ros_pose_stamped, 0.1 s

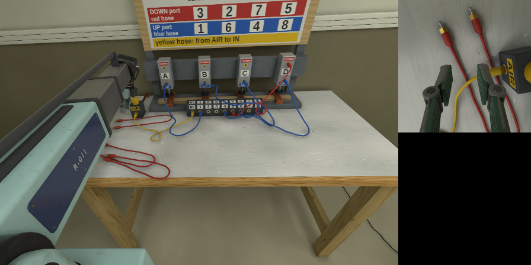R 803 160 104, 6 34 -94, 98 -17 0, 32. Base. Camera 27 -236 563, 78 4 -62, 2 -100 -5
pose: {position: {x: 0.8035, y: 0.1600, z: 0.1041}, orientation: {x: -0.754, y: -0.633, z: -0.135, w: 0.111}}
gripper: {position: 0.0316}
base: {forward: 0.0000, left: 0.0000, turn_left: 0.000}

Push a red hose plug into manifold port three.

pose: {position: {x: 0.7873, y: 0.1923, z: 0.0726}, orientation: {x: -0.663, y: -0.729, z: -0.113, w: 0.125}}
base: {forward: 0.0002, left: 0.0000, turn_left: 0.000}
